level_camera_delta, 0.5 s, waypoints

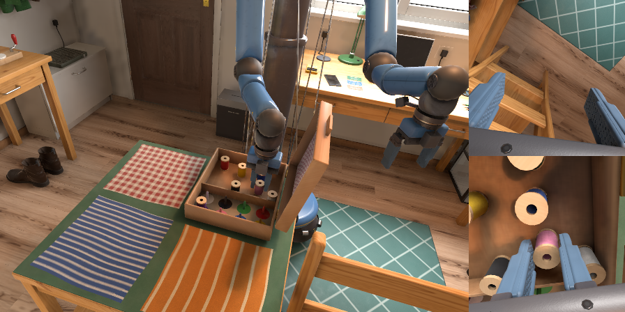R 129 640 681, 0 100 0, 96 0 -27, 31. L 487 470 618, 0 100 0, 99 0 13, 94. Base. Camera 1465, 5 62 79, 100 -8 0

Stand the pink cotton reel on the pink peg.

R500484500500500500487 L500500500
